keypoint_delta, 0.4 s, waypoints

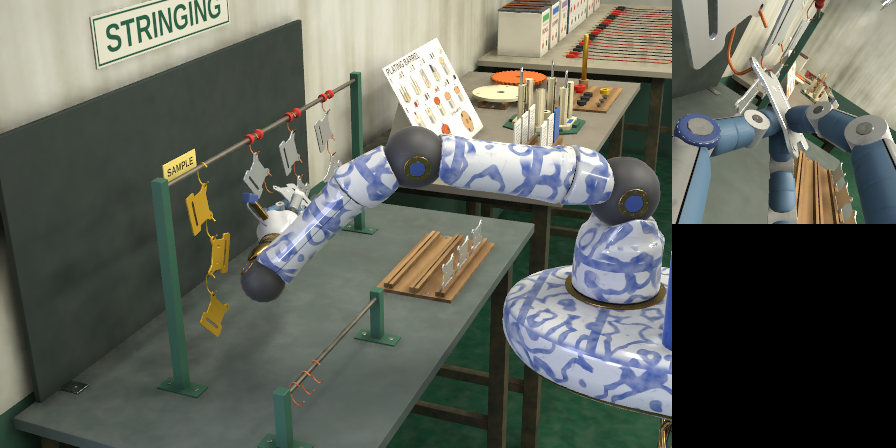R -102 630 1642, 17 -16 97, 98 -4 -18, 0, tips 0 -8 143, 8 5 144, -6 2 142. Base. Camera 855, -1 38 92, 100 4 0

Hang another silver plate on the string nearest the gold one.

R497505501505499499496500501t500506497i490494494m508497495 B500500500
